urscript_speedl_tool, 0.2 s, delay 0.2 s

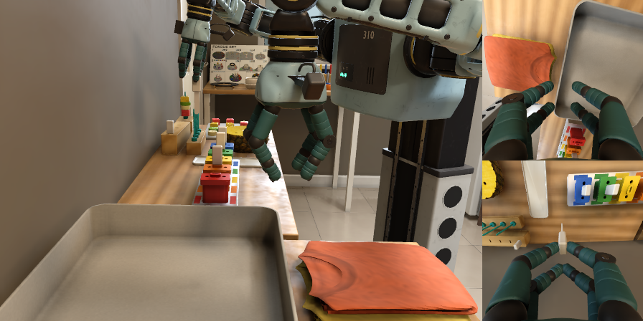R -127 107 1082, -18 98 0, -4 -1 -100, 6, tips 18 -11 130, 19 12 131, -19 6 128, -19 -5 128. L 62 167 525, 0 100 0, -98 0 -18, 25, tips 19 21 131, 19 -21 131, -19 -20 131, -19 21 131. Base. Camera 367, 0 29 96, 100 -1 0

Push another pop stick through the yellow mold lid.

speedl(in_tool([0.099, 0.239, 0.019, 0.00, -0.02, -0.05]), a=5) # right
rq_move(255) # right
set_thumb([0.000, 0.000, 0.000]) # right
set_index([0.000, 0.000, 0.000]) # right
set_middle([0.000, 0.000, 0.000]) # right
set_ring([0.000, 0.000, 0.000]) # right
speedl(in_tool([0.001, -0.001, 0.000, 0.00, 0.00, 0.00]), a=5) # left
rq_move(197) # left
set_thumb([0.000, 0.000, 0.000]) # left
set_index([0.000, 0.000, 0.000]) # left
set_middle([0.000, 0.000, 0.000]) # left
set_ring([0.000, 0.000, 0.000]) # left
set_base([0.000, 0.000, 0.00])
